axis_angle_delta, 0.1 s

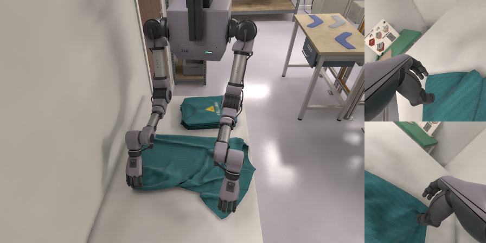R 572 -205 857, 0 0 -100, 98 20 0, 49, tips 15 17 124, 24 80 125, 5 82 125, -14 82 122, -35 82 110. L 613 212 856, 0 0 -100, -99 11 0, 48, tips 15 -15 124, 23 -78 125, 5 -78 125, -14 -79 121, -35 -79 110. Base. Camera 1183 217 1868, -71 -21 -67, -23 97 -6

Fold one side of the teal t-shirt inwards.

right position: -0.1 -0.2 -1.6; rotation: 0.00 0.00 -1.00 1.0; gripper: 5.4; thumb: 0.0 -0.5 0.0; index: 0.0 0.1 0.0; middle: 0.0 -0.1 0.0; ring: 0.0 -0.1 0.0; little: 0.0 0.0 0.0
left position: 0.4 0.0 -1.6; rotation: 0.16 0.04 0.99 0.8; gripper: 4.8; thumb: 0.0 0.0 0.0; index: 0.0 0.0 0.0; middle: 0.0 0.0 0.0; ring: 0.0 0.0 0.0
base: 0.0 0.0 0.0
